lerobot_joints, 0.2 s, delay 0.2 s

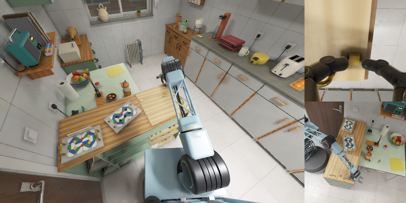R joints -9 72 -17 53 20 57 -30, 953 24 26, 0 0 -100, 92 38 0, 23, tips 0 -24 158, 30 125 157, 0 22 160, -30 124 157. Torso joints 623. Base. Camera 16 200 907, 62 -3 -79, -4 -100 0
{"j1.pos": -8.9, "j2.pos": 72.2, "j3.pos": -17.3, "j4.pos": 52.7, "j5.pos": 19.6, "j6.pos": 57.5, "j7.pos": -29.7, "grip.pos": 15, "thumb_x.pos": 0.0, "thumb_y.pos": -24.4, "thumb_z.pos": 157.8, "index_x.pos": 30.3, "index_y.pos": 124.5, "index_z.pos": 157.2, "middle_x.pos": 0.0, "middle_y.pos": 22.1, "middle_z.pos": 160.3, "ring_x.pos": -30.3, "ring_y.pos": 124.5, "ring_z.pos": 157.0, "t1.pos": 622.8, "forward.pos": 0.0, "left.pos": 0.0, "turn_left.pos": 0.0}

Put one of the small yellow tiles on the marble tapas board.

{"j1.pos": -8.8, "j2.pos": 72.5, "j3.pos": -17.2, "j4.pos": 52.6, "j5.pos": 19.6, "j6.pos": 57.2, "j7.pos": -29.7, "grip.pos": 15, "thumb_x.pos": 0.0, "thumb_y.pos": -22.9, "thumb_z.pos": 157.7, "index_x.pos": 30.3, "index_y.pos": 124.5, "index_z.pos": 157.4, "middle_x.pos": 0.0, "middle_y.pos": 21.2, "middle_z.pos": 160.2, "ring_x.pos": -30.3, "ring_y.pos": 124.5, "ring_z.pos": 156.9, "t1.pos": 622.9, "forward.pos": 0.0, "left.pos": 0.0, "turn_left.pos": 0.0}
